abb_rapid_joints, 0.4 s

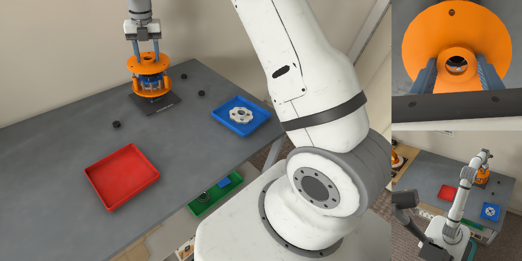R joints 1 43 75 0 63 29, 704 -13 180, 0 0 -100, -50 -87 0, 53. Torso joints 481. Base. Camera 44 282 541, 55 -43 -72, -61 -80 0
MoveAbsJ [1.2,42.5,74.9,0.2,62.6,28.8], vmax, fine, tool0;
g_MoveTo 53.1;
Set_torso [481.3];
Set_base [0.0,0.0,0.0];

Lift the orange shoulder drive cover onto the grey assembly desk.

MoveAbsJ [0.3,30.2,95.1,0.2,54.8,29.7], vmax, fine, tool0;
g_MoveTo 42.9;
Set_base [0.1,0.0,0.0];
